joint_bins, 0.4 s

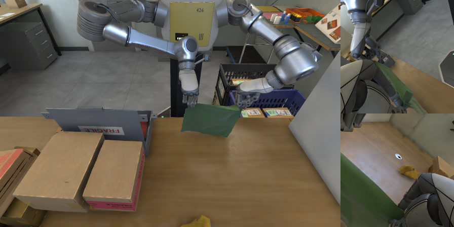R joints 92 42 -100 134 42 -80 116, 526 -5 189, 0 0 -100, 99 11 0, 0, tips 17 43 133, 18 59 134, 7 49 68, -11 46 60. L joints 48 52 -29 109 105 -92 -48, 560 199 215, -1 0 -100, 31 95 0, 0, tips 17 -42 133, 18 -58 134, 7 -49 68, -11 -46 60. Torso joints 697. Base. Camera 1099 -71 682, -72 -3 -69, -3 100 -1

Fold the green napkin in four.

122 126 126 115 123 133 124 0 128 128 128 128 128 128 128 128 128 128 128 128 132 120 123 111 123 125 113 0 128 128 128 128 128 128 128 128 128 128 128 128 128 128 128 128
